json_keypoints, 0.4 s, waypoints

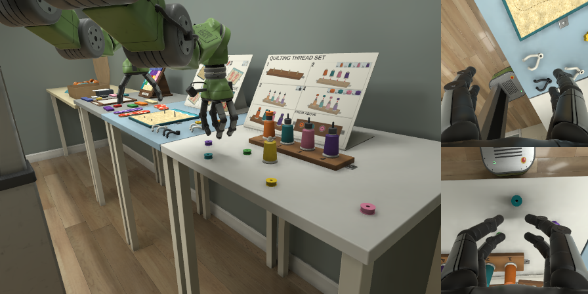R 406 31 74, 1 0 -100, 5 100 0, 35, tips 19 -25 147, 18 26 147, -18 26 147, -18 -25 147. L 360 442 135, 0 0 -100, 86 -52 0, 126, tips 18 74 147, 18 -74 147, -18 -74 147, -18 74 147. Base. Camera -92 -604 297, 59 74 -32, 77 -63 -5
{"right": {"points": [404.7, 31.7, 194.4, 404.4, 3.9, 74.4, 407.0, 58.8, 74.3], "thumb": [18.5, -25.2, 146.7], "index": [18.4, 25.7, 147.0], "middle": [-18.4, 25.6, 146.6], "ring": [-18.4, -25.3, 146.7]}, "left": {"points": [360.8, 442.3, 254.9, 423.0, 404.5, 134.7, 297.9, 479.9, 135.1], "thumb": [18.4, 74.0, 146.6], "index": [18.4, -74.1, 146.5], "middle": [-18.4, -74.1, 146.5], "ring": [-18.4, 74.1, 146.5]}, "base": [0.0, 0.0, 0.000]}

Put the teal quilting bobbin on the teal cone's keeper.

{"right": {"points": [351.4, 38.7, 182.4, 350.2, 12.1, 62.2, 352.8, 66.6, 62.5], "thumb": [18.5, -25.3, 146.7], "index": [18.4, 25.1, 146.9], "middle": [-18.4, 25.6, 147.0], "ring": [-18.4, -25.4, 146.8]}, "left": {"points": [360.7, 442.1, 255.1, 422.9, 404.5, 134.9, 297.8, 480.1, 135.4]}, "base": [-0.1, 0.0, 0.000]}
